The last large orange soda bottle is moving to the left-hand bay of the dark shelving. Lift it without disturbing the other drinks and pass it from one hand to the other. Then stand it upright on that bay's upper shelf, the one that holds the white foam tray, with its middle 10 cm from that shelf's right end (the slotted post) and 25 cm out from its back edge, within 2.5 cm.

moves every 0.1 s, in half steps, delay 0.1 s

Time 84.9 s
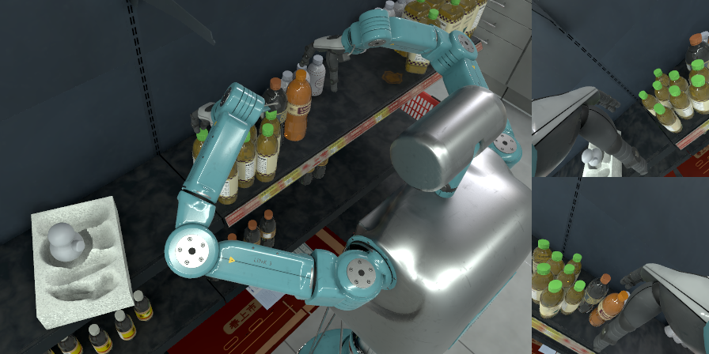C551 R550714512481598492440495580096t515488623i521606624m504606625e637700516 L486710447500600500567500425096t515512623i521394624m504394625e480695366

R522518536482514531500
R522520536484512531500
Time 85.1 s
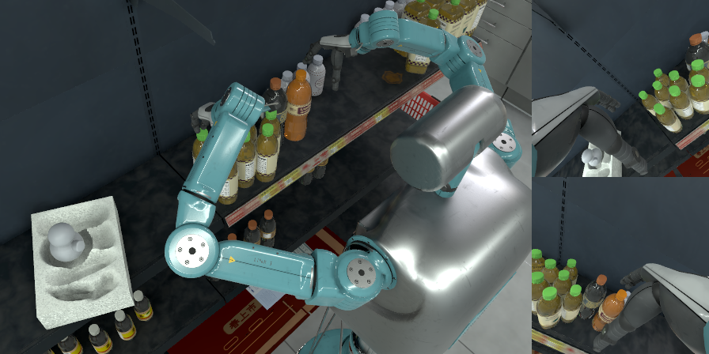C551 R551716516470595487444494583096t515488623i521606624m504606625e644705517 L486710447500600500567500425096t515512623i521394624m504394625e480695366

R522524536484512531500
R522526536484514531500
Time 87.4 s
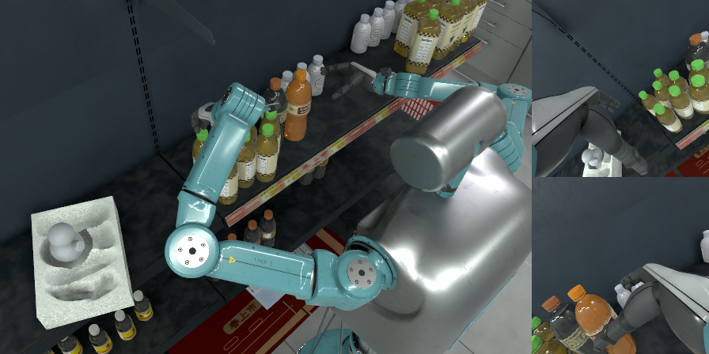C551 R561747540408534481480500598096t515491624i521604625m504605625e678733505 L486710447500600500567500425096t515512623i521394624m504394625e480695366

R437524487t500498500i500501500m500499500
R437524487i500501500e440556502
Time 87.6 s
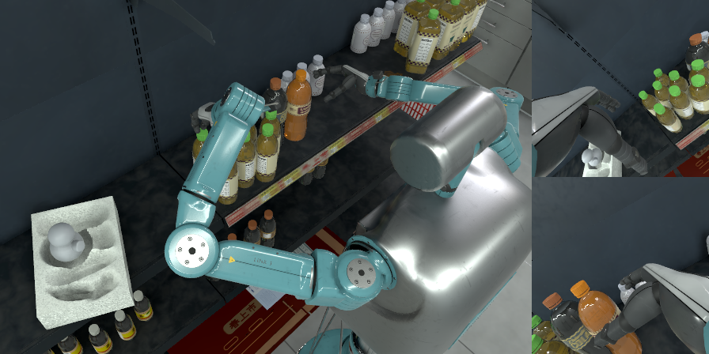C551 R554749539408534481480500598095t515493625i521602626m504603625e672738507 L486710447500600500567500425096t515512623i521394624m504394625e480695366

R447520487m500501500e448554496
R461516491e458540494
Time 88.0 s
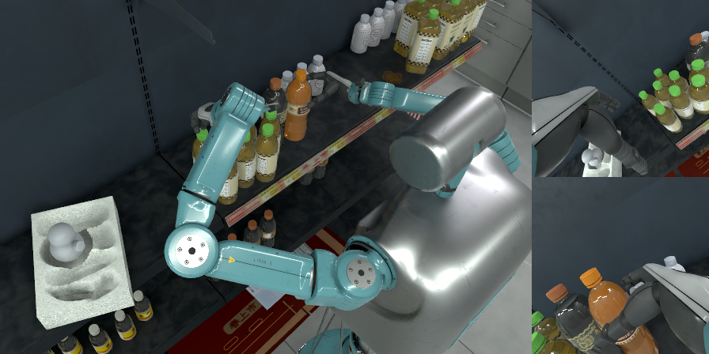C551 R544753536408534481480500598096t515490624i521603625m504604625e663746506 L486710447500600500567500425096t515512623i521394624m504394625e480695366

R492502498
hold
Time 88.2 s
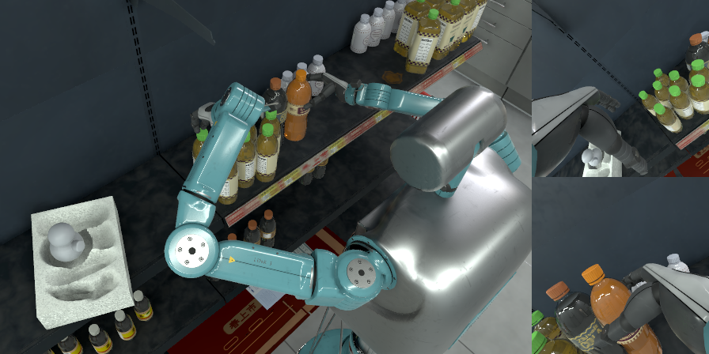C551 R543754536408534481480500598096t515489623i521604625m504604625e662747506 L486710447500600500567500425096t515512623i521394624m504394625e480695366

hold
hold
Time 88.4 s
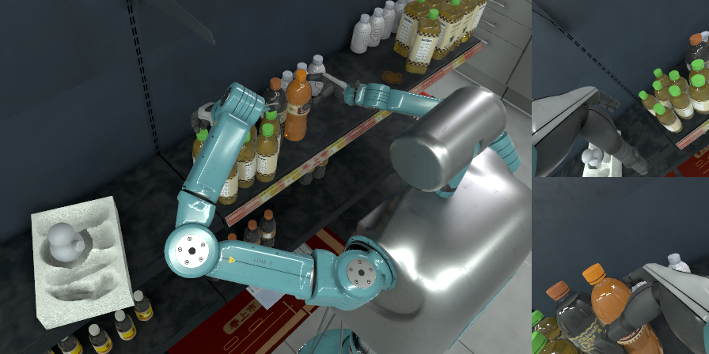C551 R542754536408534481480500598096t515489623i521604625m504604625e662747506 L486710447500600500567500425096t515512623i521394624m504394625e480695366

Rt500508501i500494500m500495500
hold
Rt500507500i500495500m500495500
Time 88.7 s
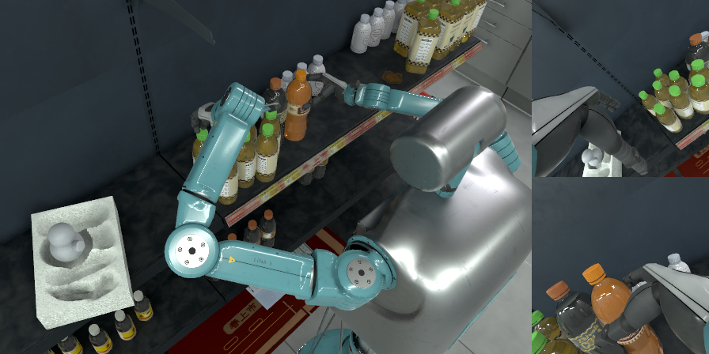C551 R542754536408534481480500598089t515496624i521598625m504600625e662747506 L486710447500600500567500425096t515512623i521394624m504394625e480695366

Rt500504500i500495500m500495500
Rt500505500i500494500m500495500
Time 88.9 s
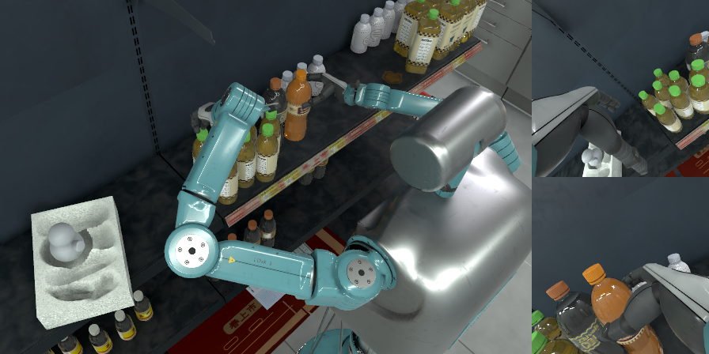C551 R542754536408534481480500598083t515498624i521596625m504598625e662747506 L486710447500600500567500425096t515512623i521394624m504394625e480695366

Rt500506500i500495500m500495500
Rt500505500i500499500m500495500
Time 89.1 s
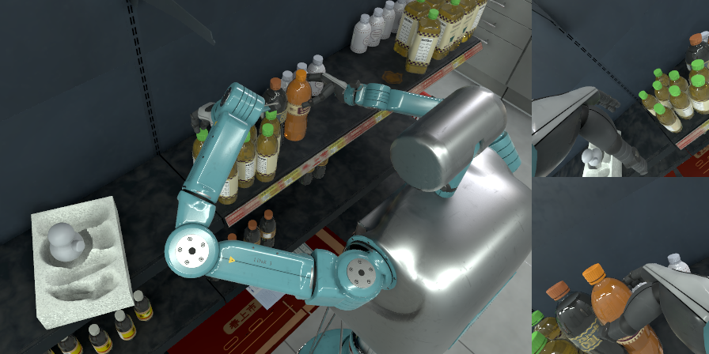C551 R542754536408534481480500598077t515502624i521593625m504594625e662747506 L486710447500600500567500425096t515512623i521394624m504394625e480695366

Rt500505500m500495500
Rt500505500m499500500
Rt500501500
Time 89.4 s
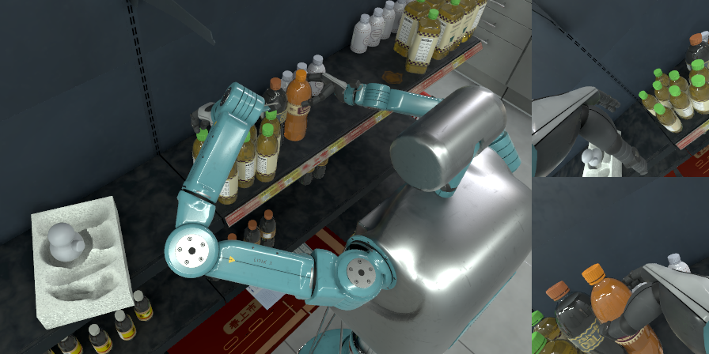C551 R542754536408534481480500598072t515506624i521592625m504593625e662747506 L486710447500600500567500425096t515512623i521394624m504394625e480695366

Rt500509500i500492501m500496500
Rt501519499i500486500m501491499
Rt501527497i499481500m501488499
Rm500490499
Rt501527496i499481499m500488499
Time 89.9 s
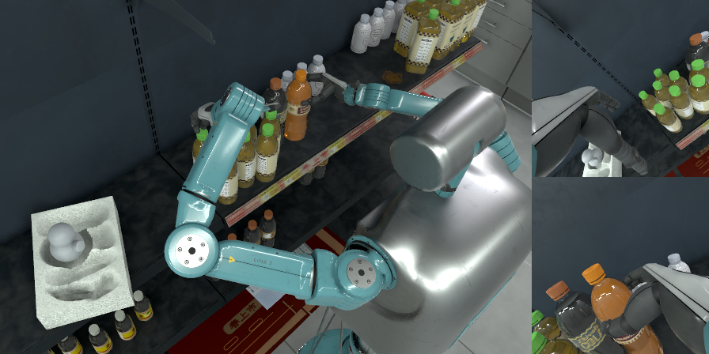C551 R542754536408534481480500598065t515510624i521589626m504590625e662747506 L486710447500600500567500425096t515512623i521394624m504394625e480695366

hold
Ri500482499
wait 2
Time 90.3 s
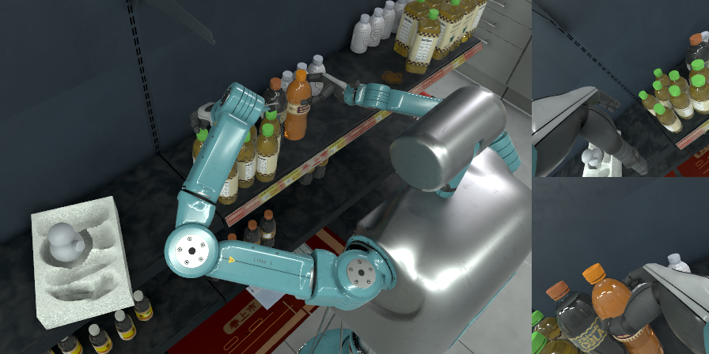C551 R542754536408534481480500598061t515512624i521587625m504588625e662747506 L486711447500600500567500425096t515512623i521394624m504394625e480695366

R504488501 L501498502505498495500
R510472502 L503494505511496490500
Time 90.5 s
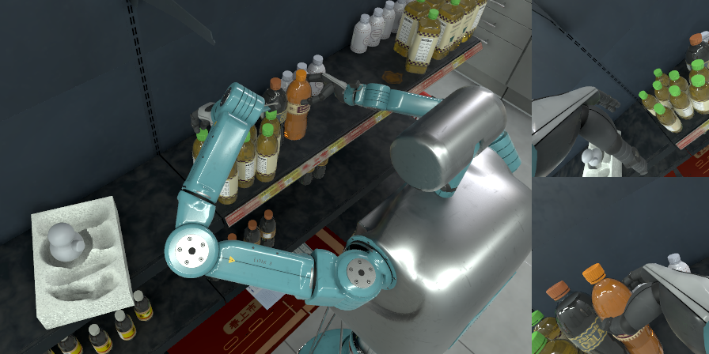C551 R542754536408534481480500598060t515512624i521586625m504587625e662747506 L486710447500600500567500425096t515512623i521394624m504394625e480695366

R516450502 L506490510518494486500
R519428498t505523497 L507488512523494483500
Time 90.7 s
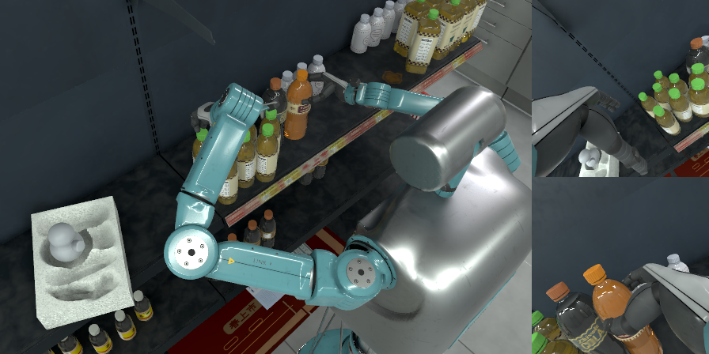C551 R544751537408535481480500598059t511512624i521586625m504588625e664744507 L487710448505600505568500427096t515512623i521394624m504394625e480696365

R523406489500496502500 L508486510525492481500
R523394481500494502500t508523497 L508488510527492480500
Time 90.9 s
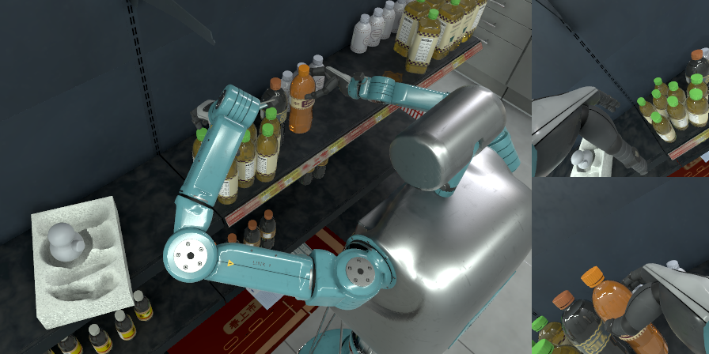C551 R546744536408535481480500598059t511512624i521586626m504588625e666739508 L488708450511598514570502428096t515512623i521394624m504394625e479697363

R519392472500490500500 L507488512527492480500
R513398464500488500500 L507490512526492479500
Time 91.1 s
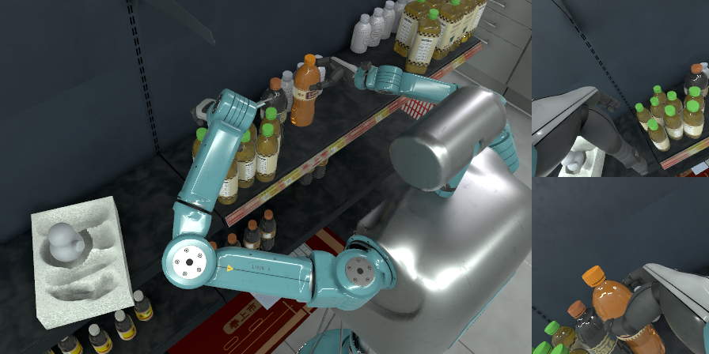C551 R548733534409534479477500597059t512512624i521586626m504587625e668733510 L489707452518595524572504431096t515512623i521394624m504394625e479699361

R510398459502486500500 L509488513525492481500
R506400456502486500500 L507490512525492481500
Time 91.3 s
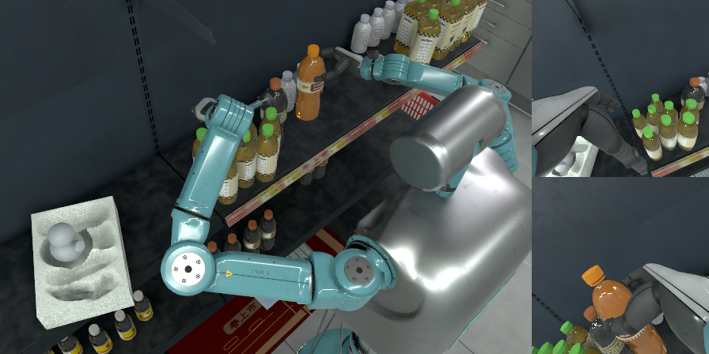C551 R549723530410535474473501596059t513512624i521586626m504587625e668729511 L490706453524591533575505434096t515512623i521394624m504394625e479701360

R500404451500486502500 L507490512526492479500
R487410443500484502500 L507490512526492479500
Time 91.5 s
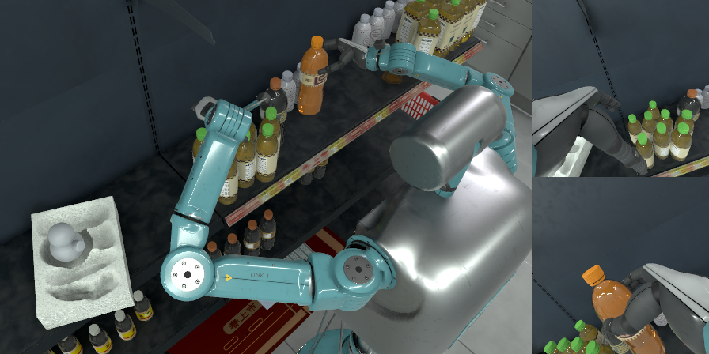C551 R550712525411535470468500595059t513512624i521586626m503587625e666725512 L491704455529586542577505436096t515512623i521394624m504394625e479703358

R469420439500484500500 L507490514527492480500
R451430437500484500500t507523496i499485499 L509490514527492480500
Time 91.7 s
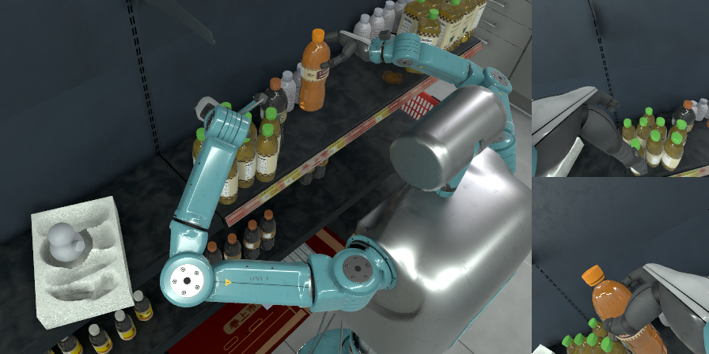C551 R548704519413534465463500593059t513512624i521586626m503587625e661722514 L492703457534579550579505439096t515512623i521394624m504394625e479705356

R435448435500484502500 L507492512526492479500
R427464435501484502500 L509492513525492481500e501512486
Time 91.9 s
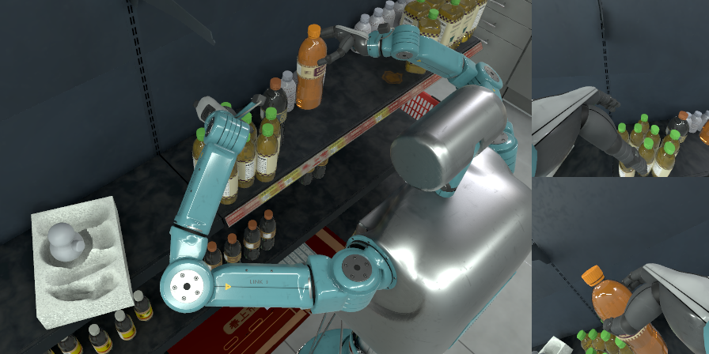C551 R542697512415535460457501590059t514512624i520586625m503587625e652721516 L493702459538571559581505442096t515512623i521394624m504394625e479707354

R421478436502486500500 L509490514525492481500e500512482
R418482437500486502500e408486498 L511490515526492479500
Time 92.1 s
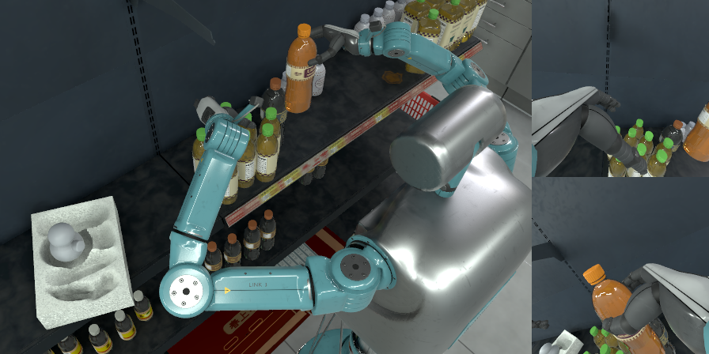C551 R534694505418535455452500588059t515512624i520586625m503587625e642720517 L494700461540563566583505445096t515512623i521394624m504394625e479708353

R416486437500486502500e411486493 L511492515526492479500
R418486439500488502500 L509492514525492481500
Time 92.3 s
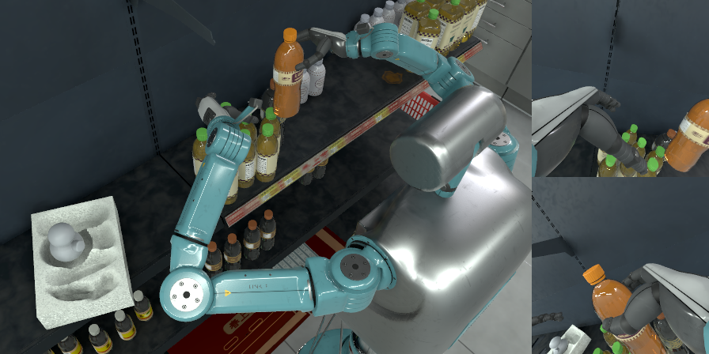C551 R525693498420534451448500585059t515512624i520586625m503587625e632718516 L495699463543554573585503448096t515512623i521394624m504394625e479710352

R428488448500490500500 L507494512523494483500
R442488457500492500500 L508494508518496486500
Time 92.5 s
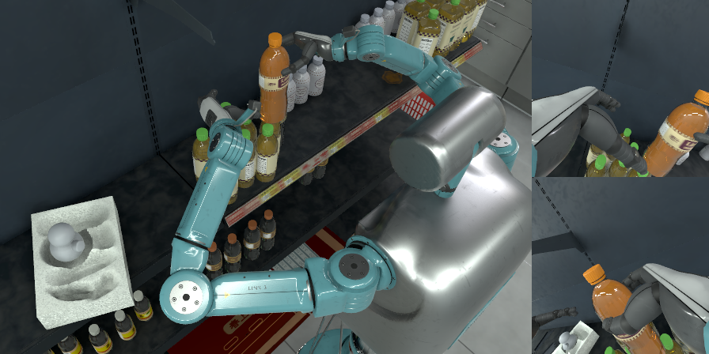C551 R516692492422534447444500583059t515512624i520586625m503587625e624717514 L496698465544544578587502450096t515512623i521394624m504394625e479712352

R460492470500494502500 L507496506513496491500
R474492479500496502500 L505496503508496494500
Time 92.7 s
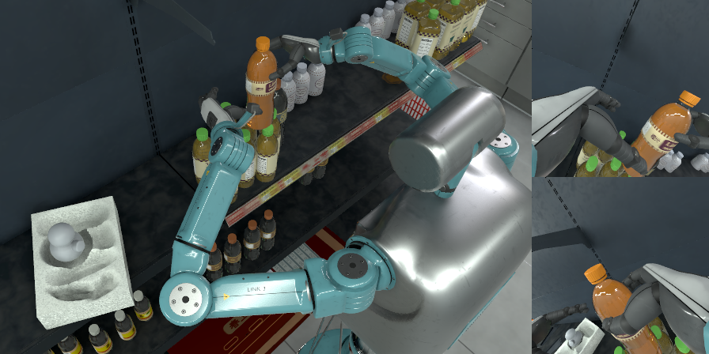C551 R510692487424535445441500581059t515512624i520586625m503587625e619716513 L496697465545537581587500452096t515512623i521394624m504394625e479714352

R488494491 L503498503505498497500
hold
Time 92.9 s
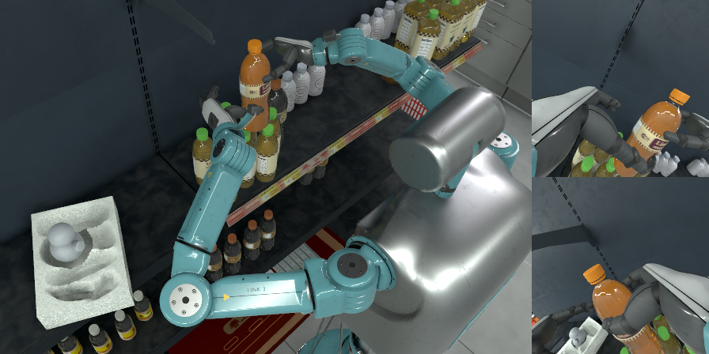C551 R508691486425534444440500580059t515512624i520586625m503587625e617716512 L497697466544534583588500453096t515512623i521394624m504394625e479714352

hold
hold
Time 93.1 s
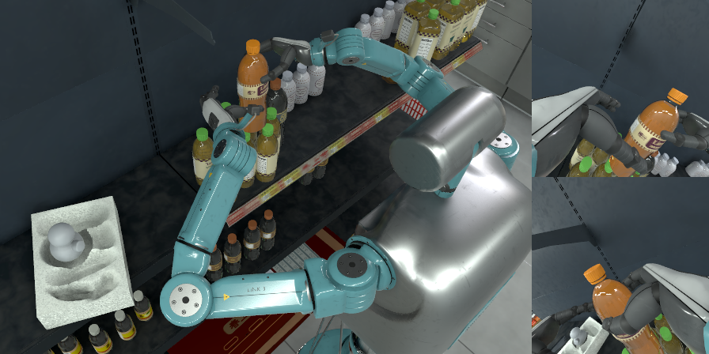C551 R508691486425534444440500580059t515512624i520586625m503587625e617716512 L497697466545534583588500453096t515512623i521394624m504394625e479714352

hold
R502496499
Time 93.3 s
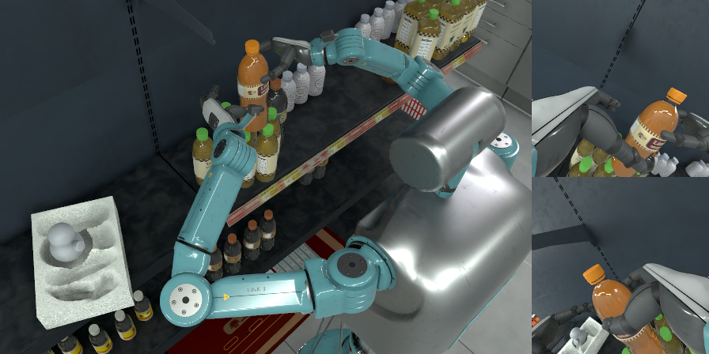C551 R508691486425534444440500580059t515512624i520586625m503587625e617716512 L497697466545534583588500453096t515512623i521394624m504394625e479714352

hold
R504496499
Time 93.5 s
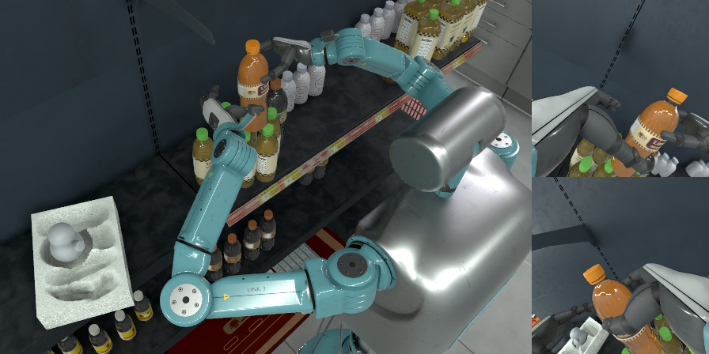C551 R508691486425534444440500580059t515512624i520586625m503587625e617716512 L497697466545534583588500453096t515512623i521394624m504394625e479714352

Rt504523497i501485499
hold
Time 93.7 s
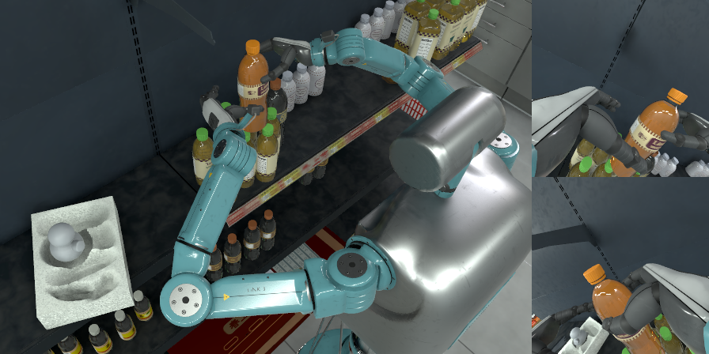C551 R508691486425534444440500580059t515512624i520586625m503587625e617716512 L497697466545534583588500453096t515512623i521394624m504394625e479714352

hold
hold
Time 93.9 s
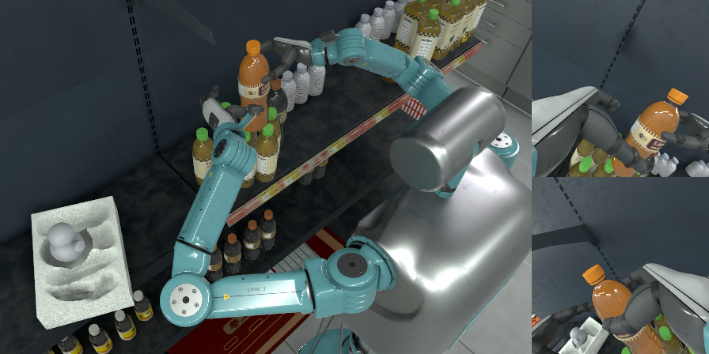C551 R508691486425534444440500580059t514512624i520586625m503587625e617716512 L497697466545534583588500453096t515512623i521394624m504394625e479714352

L509506514t500496501i500505501m500505500
L519512533t500493502m500503500
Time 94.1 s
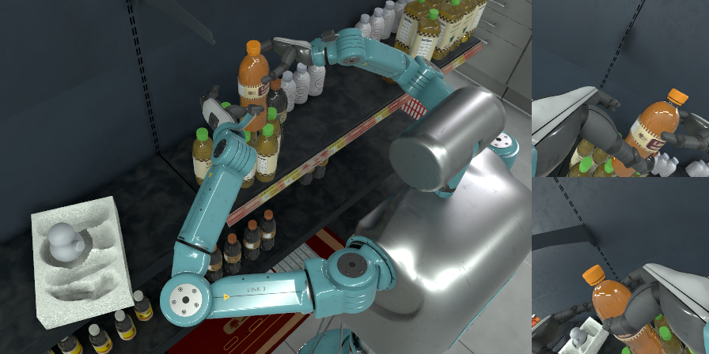C551 R508691486425534444440500580059t514512625i520586625m503587625e617716512 L497697466544534583588500453096t515512623i521395624m504394625e479715353

L530522555t500499500
L536528566t500499500m500502500
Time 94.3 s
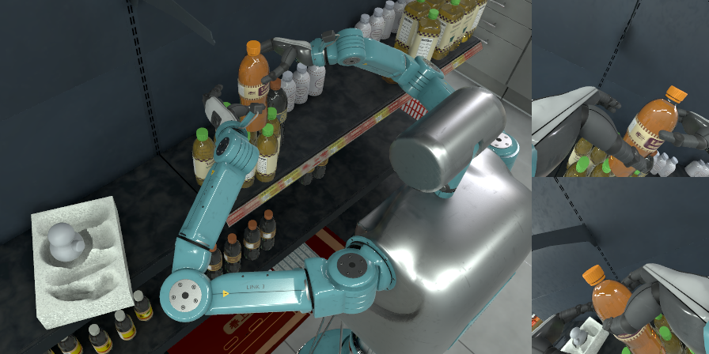C551 R508691486425534444441500580059t514512625i520586625m503587625e617716512 L499699471545534583588500453094t515507624i521399625m504397625e478716360

L533526561
L526520547
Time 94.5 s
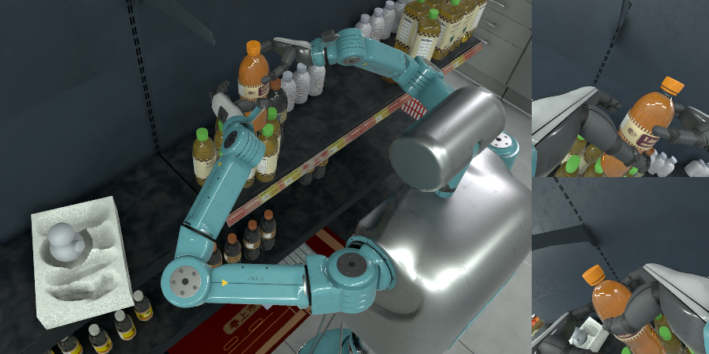C551 R508691486425534444441500580059t514512625i520586625m503587625e617716512 L503702478545534583588500452094t515508624i521399625m504398625e479718367

L518514529
L512508517
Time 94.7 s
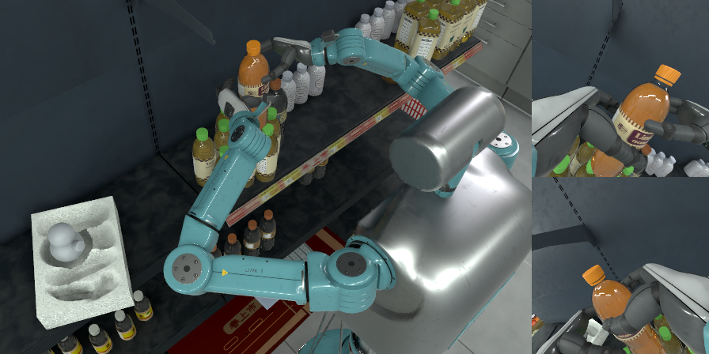C551 R508691486425534444441500580059t514512625i520586625m503587625e617716512 L505704483545534583588500452093t515508624i521399625m504399625e479719371

L506502508
hold
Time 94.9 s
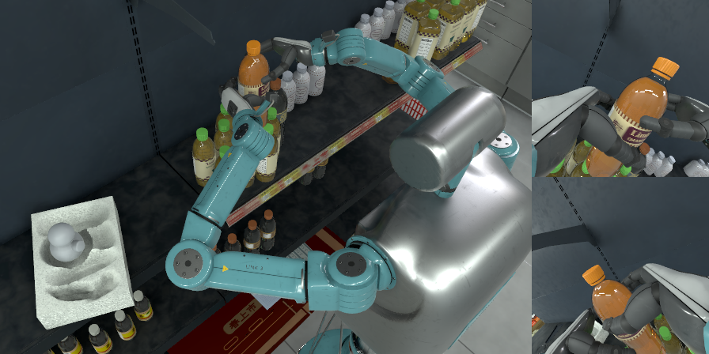C551 R508691486425534444441500580059t514512625i520586625m503587625e617716512 L506704484545534583588500453093t515507624i521399625m504399625e479720373

Rt506524496m500493500
hold
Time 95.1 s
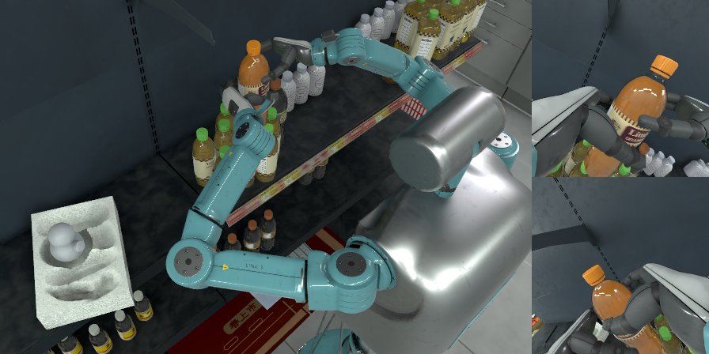C551 R508691486425534444440500580059t514512624i520586625m503587625e617716512 L506704484545534583588500453093t515507624i521399625m504399625e479720373

hold
hold
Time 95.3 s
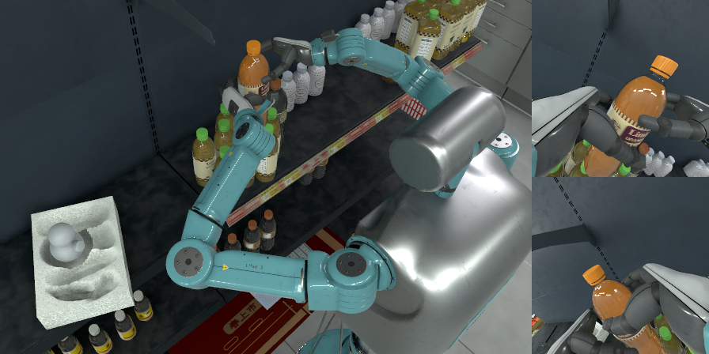C551 R508691486425534444440500580059t514512624i520586625m503587625e617716512 L506704484545534583588500453093t515507624i521399625m504399625e479720373

hold
hold
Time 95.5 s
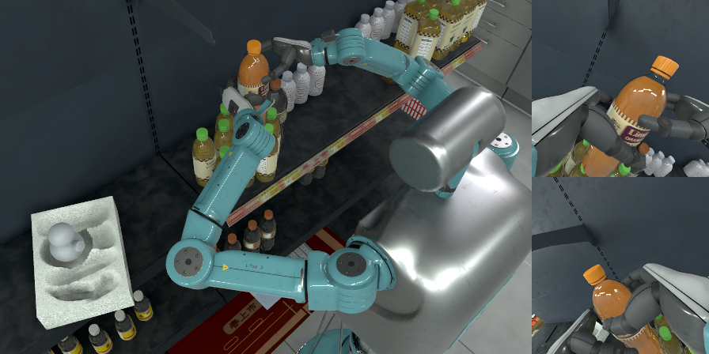C551 R508691486425534444440500580059t514512624i520586625m503587625e617716512 L506704484545534583588500453093t515507624i521399625m504399625e479720373

hold
Lt500494500i500505500m500505500
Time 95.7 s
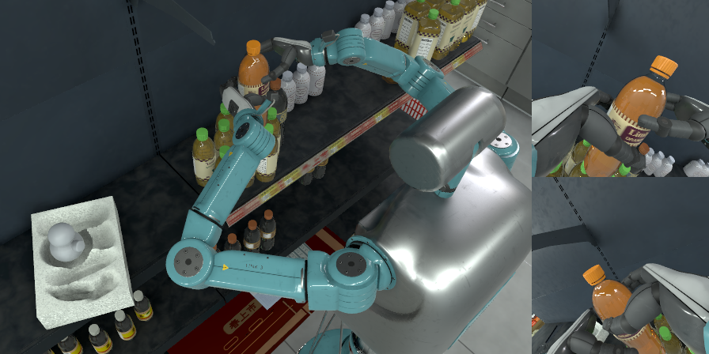C551 R508691486425534444440500580059t514512624i520586625m503587625e617716512 L506704484545534583588500453093t515507624i521399625m504399625e479720373

hold
Lt500495500i500505500m500505500
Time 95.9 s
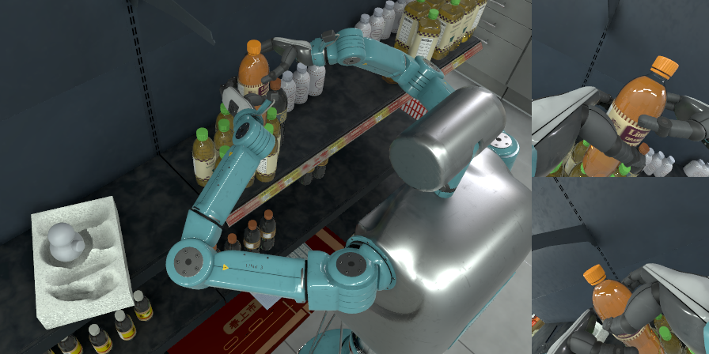C551 R508691486425534444441500580059t514512624i520586625m503587625e617716512 L506704484545534583588500453084t516503624i521404625m504403625e479720373

Lt500495500i500505500m500505500
Lt500494500i500505500m500505500
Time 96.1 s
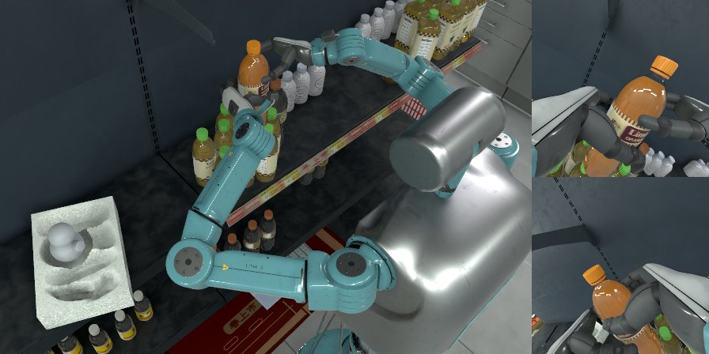C551 R508691486425534444440500580059t514512624i520586625m503587625e617716512 L506704484545534583588500453080t516501624i521406625m504405625e479720373

Lt500494500i500505500m500505500
Lt500495500i500505500m500505500
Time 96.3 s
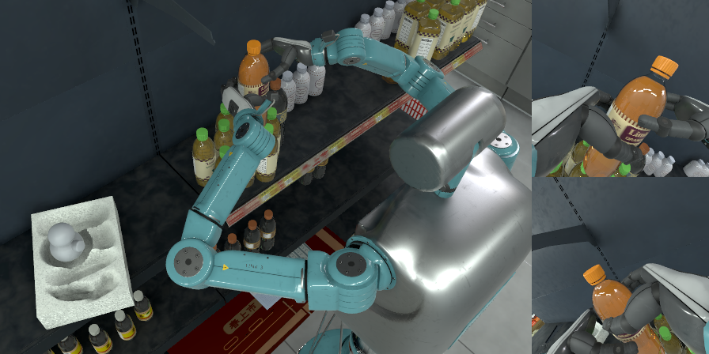C551 R508691486425534444440500580059t514512624i520586625m503587625e617716512 L506704484545534583588500453072t516496624i521410625m504409625e479720373

Lt500495500i500505500m500505500
Lt500495500i500505500m500505500
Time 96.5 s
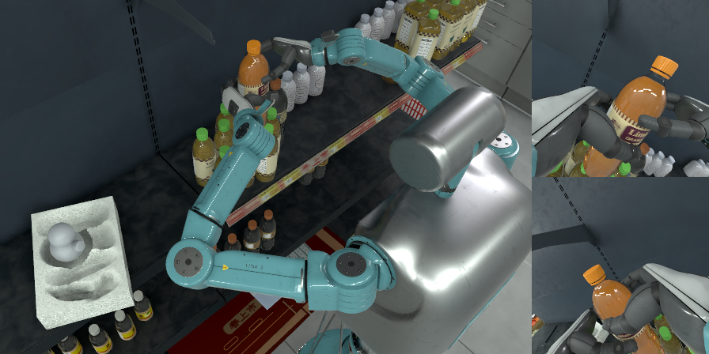C551 R508691486425534444440500580059t514512624i520586625m503587625e617716512 L506704484545534583588500453066t516494624i521413625m504411625e479720373

Rt507523496 Lt500495500i500505500m500505500
Lt500495500i500503500m500501500
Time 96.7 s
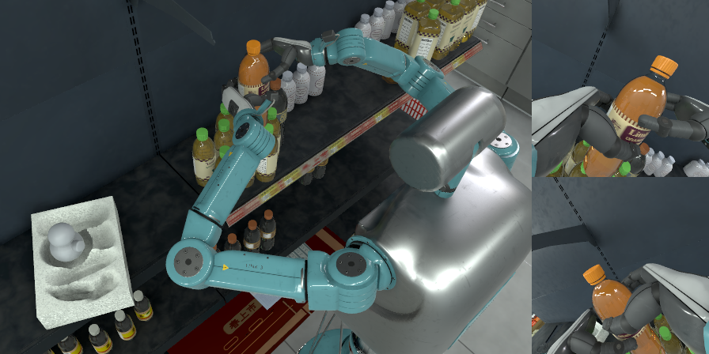C551 R508691486425534444440500580059t515512624i520586625m503587625e617716512 L506704484545534583588500453064t516493624i521414625m504413625e479720373

Lt500485500i500509500m500504500
Lt501475497i500515499m500507499
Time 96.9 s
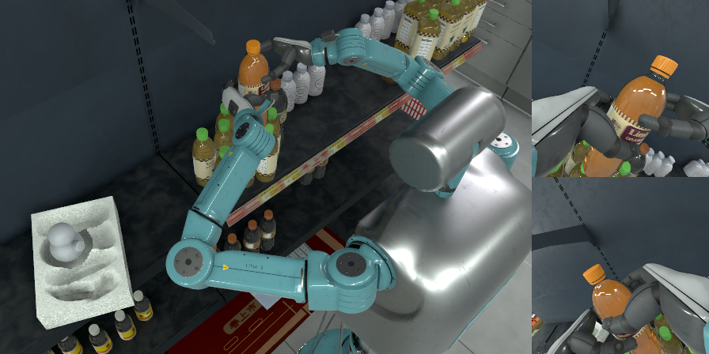C551 R508691486425534444440500580059t515513624i520586625m503587625e617716512 L506704484545534583588500453062t516491624i521415625m504413625e479720373

Lt501473496i500517498m500509498
Lt501473495i499519498m500511498
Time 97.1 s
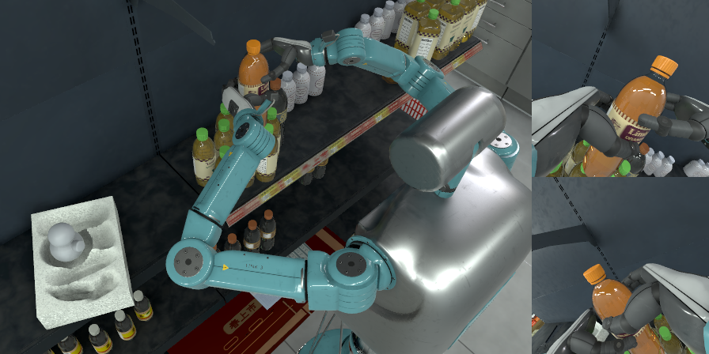C551 R508691486425534444440500580058t515513624i520586625m503587626e617716512 L506704484545534583588500453059t516489624i521416625m504414625e479720373

Lm500511499
Rt505527495i500480498m501487499 Lm500511499
hold
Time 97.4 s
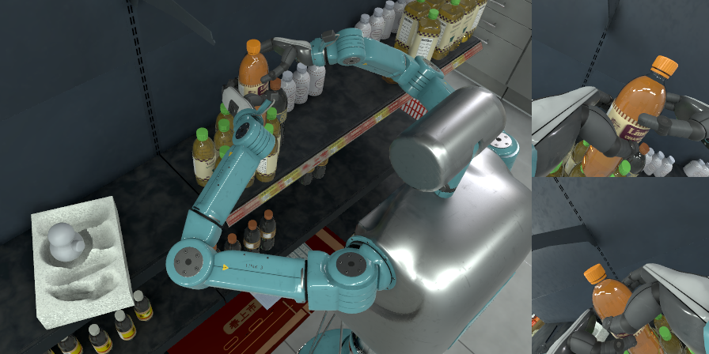C551 R508691486425534444440500580058t515513624i520586626m503587626e617716512 L506704484545534583588500453058t516488624i521417625m504415625e479720373

hold
R500498498t504521497i500486499m501492499
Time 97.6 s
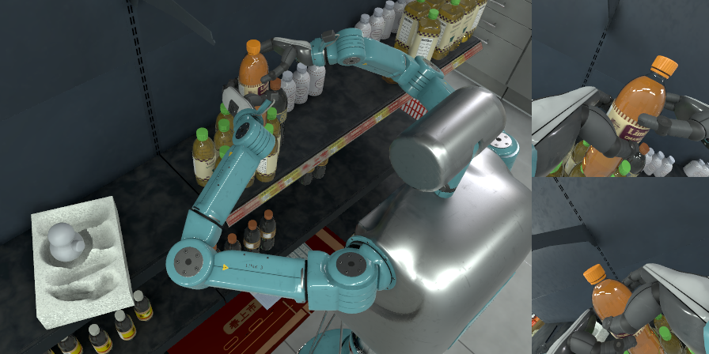C551 R508691486425534444441500580057t515513624i520584626m503585626e617716512 L506704484545534583588500453057t515488624i521417625m504416625e479720373

Rt501507500i500496500m500498500
Rt500499500i500501500m500501500
